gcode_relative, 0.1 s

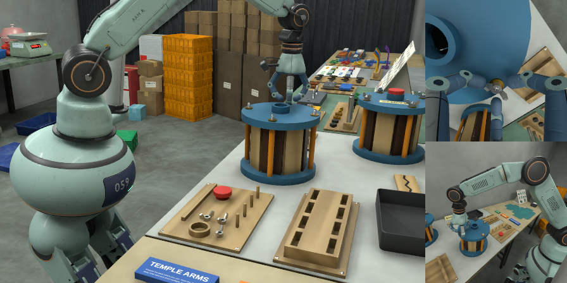R 419 376 188, -1 -1 -100, -24 97 -1, 35, tips 0 -25 133, 23 13 133, -22 13 133. Base. Camera 698 -905 516, -36 87 -33, 92 38 0

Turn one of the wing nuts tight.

G91 G1 X0.0 Y0.0 Z0.0 A0.2 B-0.2 C12.2 S34.9
